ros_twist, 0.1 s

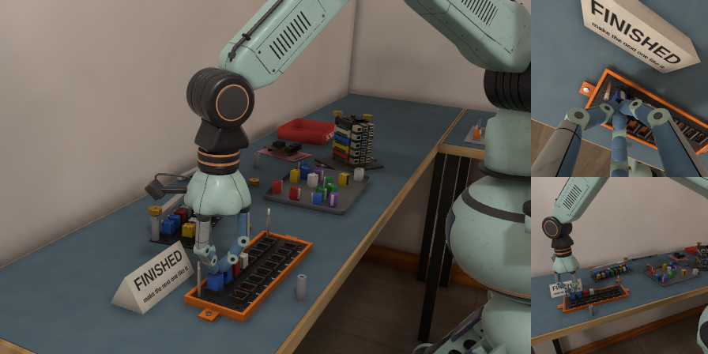R 343 465 60, 0 0 -100, 1 -100 0, 1, tips 0 -8 147, 8 4 148, -7 4 148. Base. Camera -42 1105 465, 41 -85 -34, -89 -45 5

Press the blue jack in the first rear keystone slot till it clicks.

twist: {linear: {x: -0.001, y: 0.000, z: -0.056}, angular: {x: 0.00, y: 0.00, z: 0.00}}
gripper: {position: 0.000}
thumb: {thumb_x: 0.000, thumb_y: 0.000, thumb_z: 0.000}
index: {index_x: -0.022, index_y: -0.008, index_z: -0.020}
middle: {middle_x: 0.022, middle_y: -0.013, middle_z: -0.020}
cmd_vel: {linear: {x: 0.000, y: 0.000}, angular: {z: 0.00}}
